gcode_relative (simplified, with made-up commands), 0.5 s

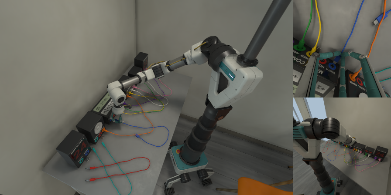R 595 -195 41, 7 -5 -100, 50 86 -1, 0, tips 0 -12 198, 1 1 197, -4 5 197. Base. Camera 576 498 1029, -18 -66 -73, -98 22 4

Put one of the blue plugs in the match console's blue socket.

G91 G1 X13.3 Y-5.0 Z-2.9 A-2.4 B0.0 C-0.6 S48.7
